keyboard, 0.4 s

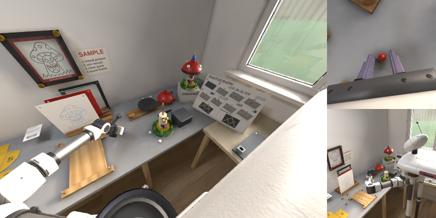R -285 626 450, 11 87 49, 97 1 -23, 35. Base. Head -31 43. Camera 1415, 0 68 74, 100 0 0

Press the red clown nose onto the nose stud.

> f9
